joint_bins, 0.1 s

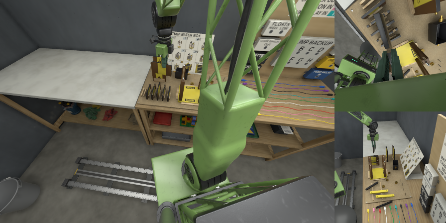R joints -4 11 122 0 48 -49, 601 41 219, 0 0 -100, 80 -60 0, 8. Torso joints 546. Camera 11 176 599, 57 -15 -81, -25 -97 0

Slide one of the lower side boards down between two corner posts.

132 126 128 129 130 148 1 128
